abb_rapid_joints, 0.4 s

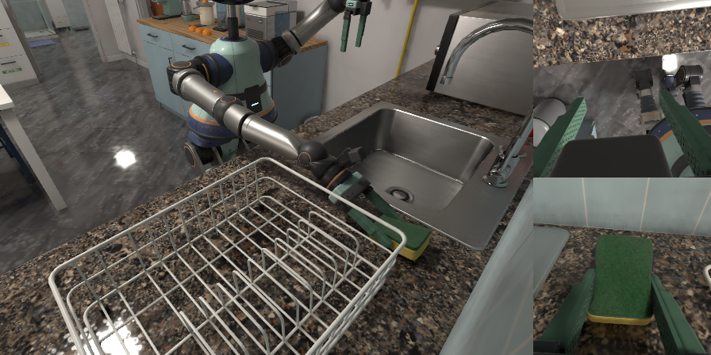R joints 87 11 -87 16 -105 20 14, 840 -260 935, 93 1 -37, 1 -100 -2, 53. L joints 145 44 -108 88 129 -113 46, 372 250 1119, -1 0 -100, 0 -100 0, 80. Torso joints 217. Camera 957 -718 1380, -58 55 -61, 69 72 -1
T_ROB_R: MoveAbsJ [87.1,11.0,-86.7,16.1,-104.8,20.1,13.6], vmax, fine, tool0;
T_ROB_R: g_MoveTo 53.5;
T_ROB_L: MoveAbsJ [145.2,44.1,-107.9,87.9,129.3,-113.4,45.7], vmax, fine, tool0;
T_ROB_L: g_MoveTo 80.0;
Set_torso [216.5];

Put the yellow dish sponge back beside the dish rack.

T_ROB_R: MoveAbsJ [87.2,11.2,-87.9,16.8,-106.6,20.1,16.8], vmax, fine, tool0;
T_ROB_R: g_MoveTo 80.0;
